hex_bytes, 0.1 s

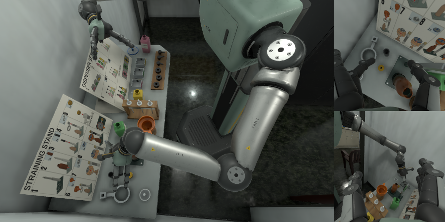R -234 498 542, 54 11 -84, -77 -33 -54, 126, tips 0 -75 145, 23 74 147, 0 74 147, -23 74 147. L -269 783 164, -53 82 -21, -35 1 94, 75, tips 0 52 145, 23 -103 129, 0 -41 146, -23 -103 129. Base. Camera 1794, -5 88 47, 100 6 0

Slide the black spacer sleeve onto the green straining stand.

8008008008008008000008008008008008008008008008008008008007F07E18A68008017DA8458007E28008008008008007D4800800800800800800800
